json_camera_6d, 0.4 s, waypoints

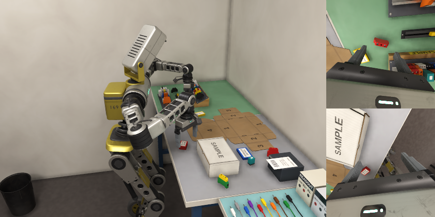R 112 147 1339, 4 90 44, -70 34 -63, 110. L 170 -76 1966, 3 90 43, 16 -43 89, 78. Base. Camera 896, -4 -90 -44
{"right": {"position": [0.112, 0.147, 1.339], "rotation": [0.716, 0.282, -0.639, -0.697, 0.338, -0.632], "gripper": 0.110}, "left": {"position": [0.170, -0.076, 1.966], "rotation": [-0.987, -0.037, 0.155, 0.156, -0.434, 0.888], "gripper": 0.078}, "base": [0.000, 0.000, 0.000]}

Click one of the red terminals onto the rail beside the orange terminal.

{"right": {"position": [0.112, 0.147, 1.339], "rotation": [0.716, 0.282, -0.639, -0.697, 0.337, -0.632], "gripper": 0.110}, "left": {"position": [0.173, -0.005, 2.002], "rotation": [-0.985, -0.044, 0.168, 0.171, -0.434, 0.885], "gripper": 0.078}, "base": [0.000, 0.000, 0.000]}
